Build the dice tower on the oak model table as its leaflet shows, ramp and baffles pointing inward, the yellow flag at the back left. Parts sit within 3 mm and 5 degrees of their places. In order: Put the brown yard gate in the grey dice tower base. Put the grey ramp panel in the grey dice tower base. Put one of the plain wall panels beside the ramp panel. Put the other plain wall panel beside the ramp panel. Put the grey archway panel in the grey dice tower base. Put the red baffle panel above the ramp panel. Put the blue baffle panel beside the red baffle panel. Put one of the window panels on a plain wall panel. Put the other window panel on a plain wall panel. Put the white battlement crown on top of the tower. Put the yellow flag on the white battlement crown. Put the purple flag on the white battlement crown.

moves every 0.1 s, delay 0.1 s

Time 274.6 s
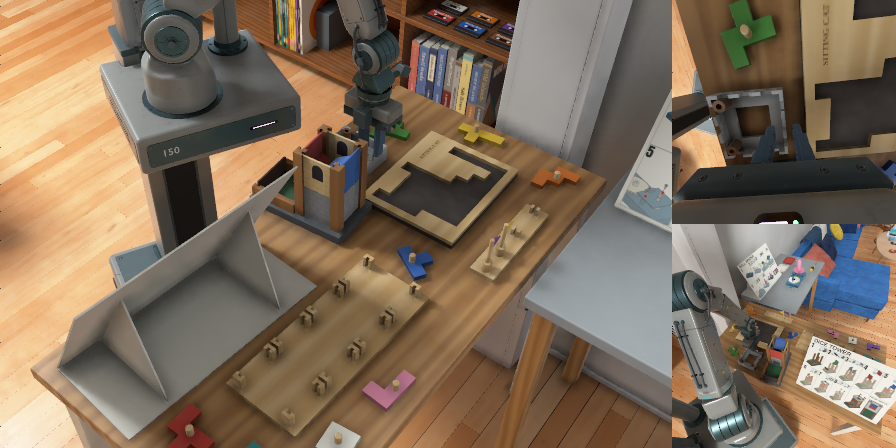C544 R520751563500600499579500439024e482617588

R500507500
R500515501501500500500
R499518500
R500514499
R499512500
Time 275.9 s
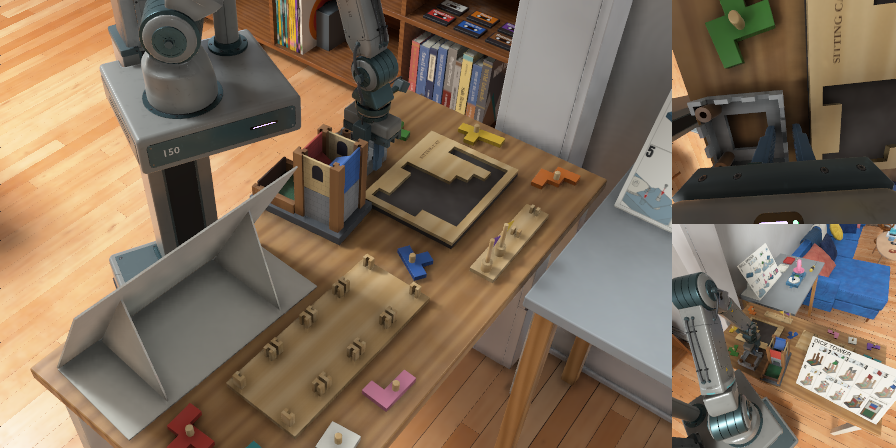C544 R520760563500600500579500439024e488622584

R500500500
hold
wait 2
R499497500
R500491500
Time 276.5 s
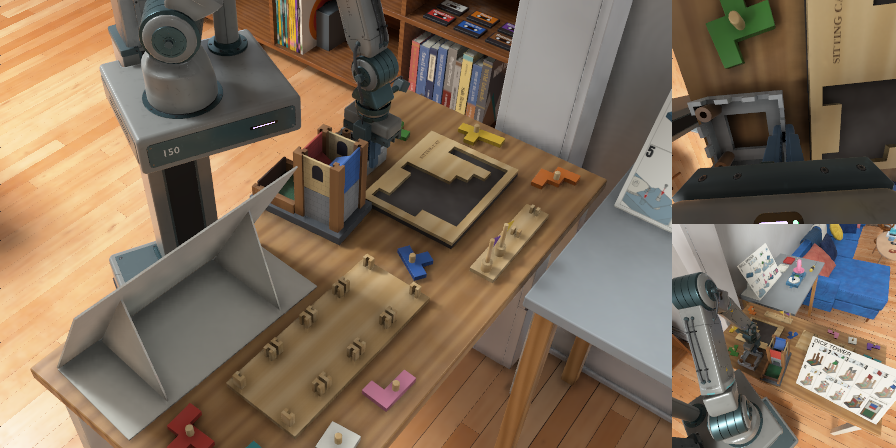C544 R520760563500600500579500439005e488622584

R500473500
R500456500
R499443501
R499441500
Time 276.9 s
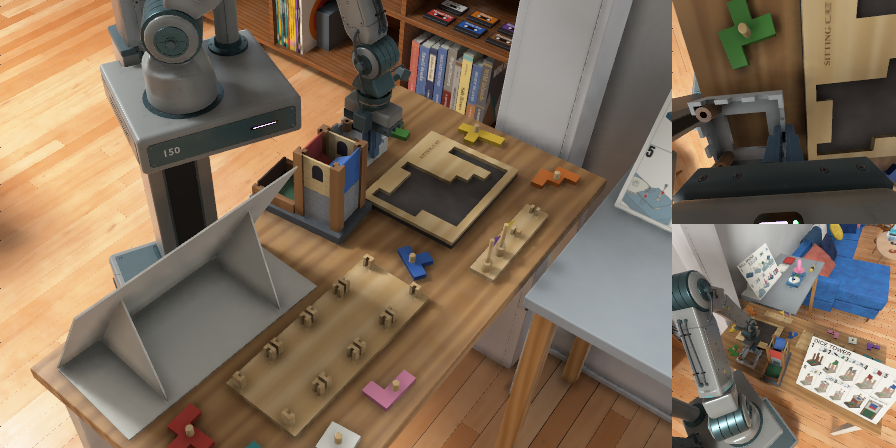C544 R520751563500600500579500439005e481617587

R500441500500499500500
R499442499500495500500
R495445496500487501500
R492451493500478501500
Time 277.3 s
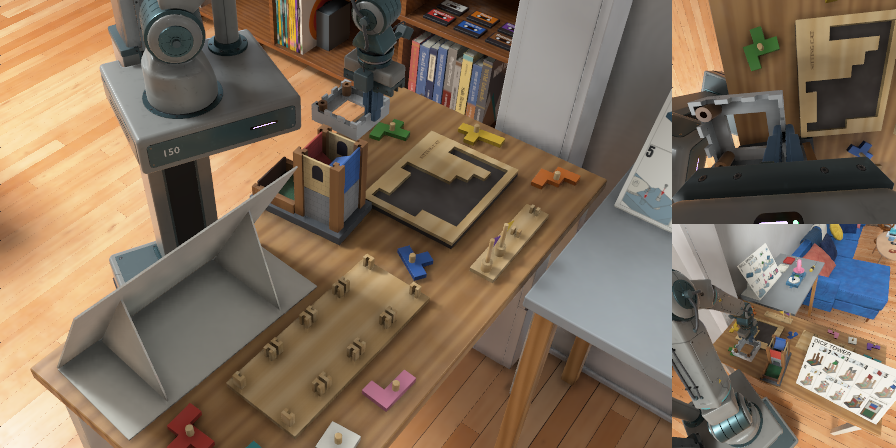C544 R520727563501600500581499441005e464606590

R490464492500472501500
R489476491500469500500
R488486491500468500500
R489492491500468500500
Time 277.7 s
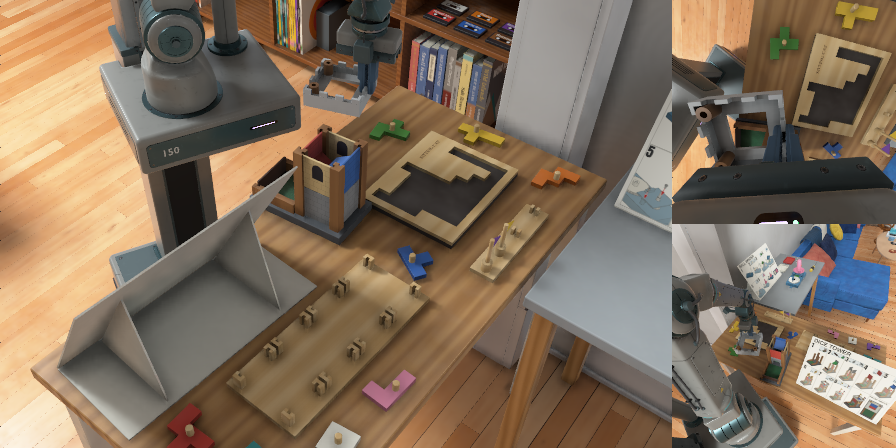C544 R516711560500600500596500472005e450601586

R489496491500468501500
R489499491499468501500
R489500491499468500500
R488501491500468500500
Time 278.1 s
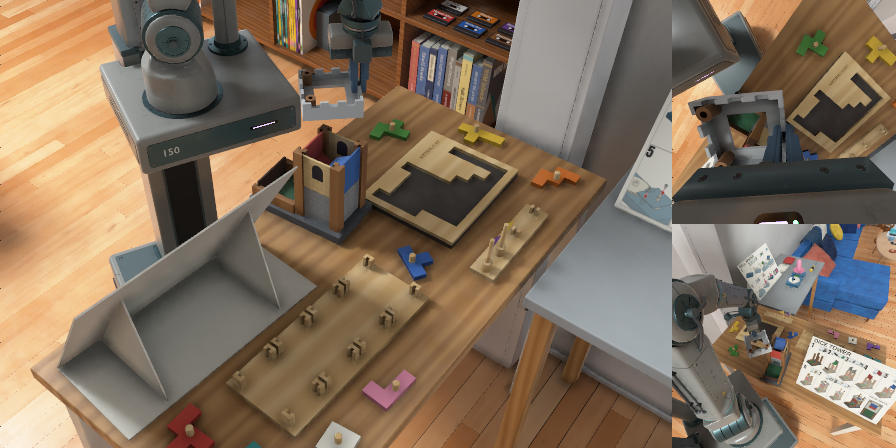C544 R512709556500600500599500517005e445599583

R488500490500468500500
R489501491500468501500
R489500491500468500500
R489501491500468500500
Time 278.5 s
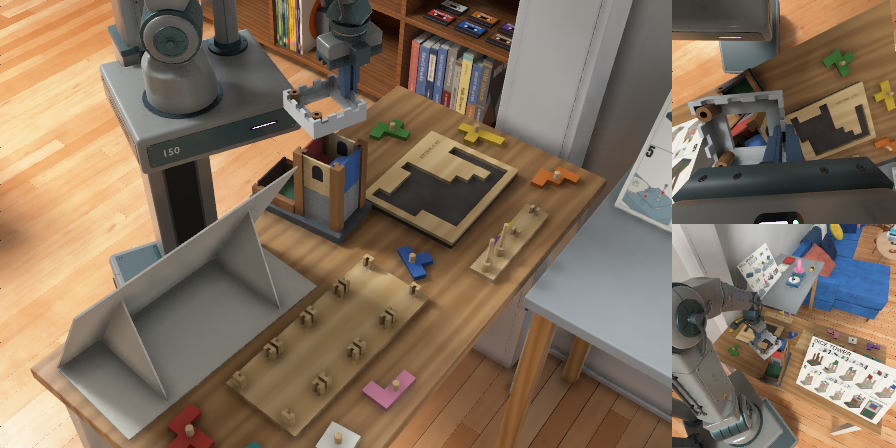C544 R507710553500600500582500558005e442599581

R489500490499468500500
R488501491499468501500
R488500491499468500500
R488501491500468500500
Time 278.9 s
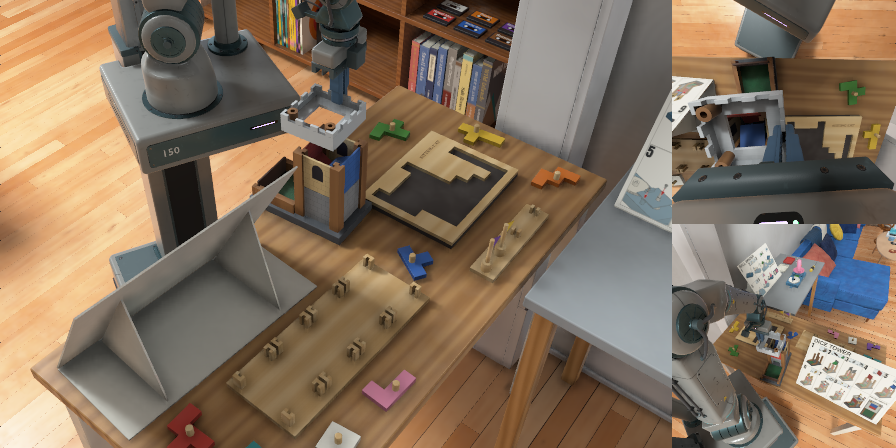C544 R503710549500600500549500587005e440598580

R488500490500468500500
R489501491500468501500
R489500491499468500500
R489501491499468500500
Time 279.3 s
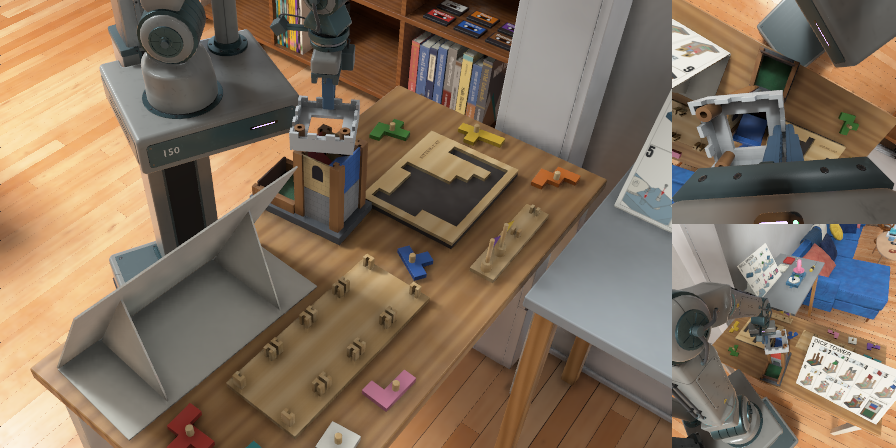C544 R498710545500600500506500600005e437598579

R489500490499468500500
R489501491500468500500
R489501491500468500500
R488501491500468500500
